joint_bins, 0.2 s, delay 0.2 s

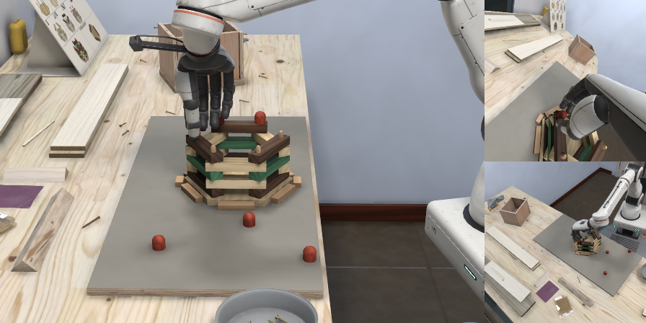R joints 8 23 82 -66 94 73, 636 -216 143, 0 0 -100, -17 -99 0, 26, tips 21 43 176, 30 92 178, 5 90 177, -18 88 173, -39 90 155. Torso joints 326. Base. Camera 829 1246 736, -18 -89 -42, -98 20 -1

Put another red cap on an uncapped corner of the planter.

119 130 118 124 140 120 75 128 129 128 128 128 128 128 128 128 128 128 128 128 128 128 128 128 128 128
